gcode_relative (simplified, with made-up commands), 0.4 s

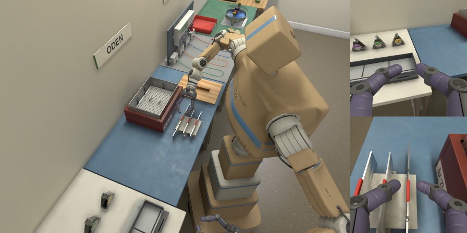R 302 -242 109, 40 70 -59, 86 -50 0, 22, tips 0 -19 146, 0 19 147. L 340 429 259, 72 -60 -34, -64 -77 0, 18, tips 0 18 146, 0 -17 146. Base. Camera 473 670 1150, -9 -64 -76, -99 13 1

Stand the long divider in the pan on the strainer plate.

T1 G91 G1 X4.4 Y7.0 Z-26.9 A0.4 B-0.5 C0.0 S6.3
T1 M100 (thumb) 0.0 4.6 -1.2
T1 M100 (index) 0.0 -6.9 -2.4
T2 G91 G1 X0.0 Y0.0 Z0.0 A0.0 B0.0 C0.0 S17.4
